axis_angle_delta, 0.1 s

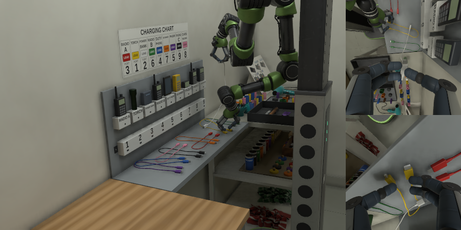R 349 -152 16, 34 -13 -93, 56 83 9, 22, tips 0 -21 129, 12 18 131, -12 18 131. L 428 -295 363, 0 1 -100, 98 -19 -1, 4, tips 0 10 127, 12 -11 130, -12 -11 131. Base. Camera -336 1610 646, 48 -83 -27, -87 -48 -6

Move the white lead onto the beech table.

right position: -0.1 -0.2 -0.7; rotation: 0.92 -0.19 0.35 0.3; gripper: 3.2; thumb: 0.0 -0.9 0.5; index: 0.0 0.1 0.0; middle: 0.0 0.0 0.0
left position: 0.1 -0.1 0.0; gripper: 0.0; thumb: 0.0 -1.1 -0.7; index: 0.0 0.9 -0.5; middle: 0.0 1.0 -0.5
base: 0.0 0.0 0.0
